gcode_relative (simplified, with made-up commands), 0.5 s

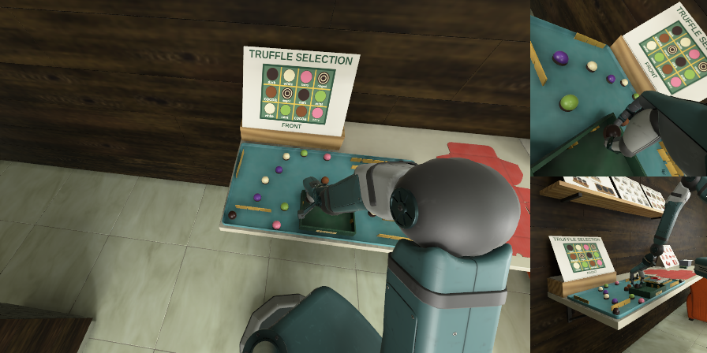R 325 436 62, 12 -5 -99, 38 92 0, 13, tips 15 28 125, 15 66 125, 6 45 64. Base. Head 55 58. Camera -21 230 797, 30 43 -85, 82 -57 0

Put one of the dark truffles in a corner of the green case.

G91 G1 X0.4 Y0.4 Z-26.8 A-0.1 B0.1 C0.0 S10.6
M100 (thumb) -1.0 -7.1 2.1
M100 (index) -1.0 6.9 1.7
